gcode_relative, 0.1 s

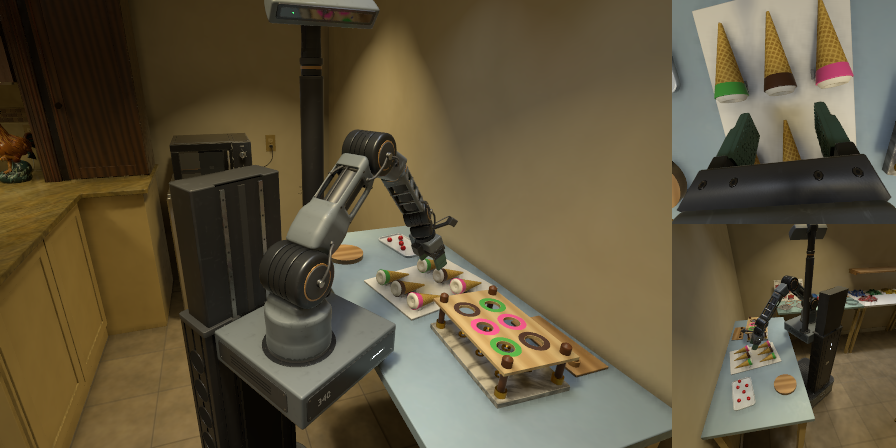R 64 576 965, 14 42 -90, 95 -31 0, 66. Base. Camera 572 -457 1522, -62 69 -37, 74 67 1

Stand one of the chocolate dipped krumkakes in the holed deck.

G91 G1 X-0.1 Y3.7 Z-4.2 A-0.2 B-0.1 C0.3 S65.5
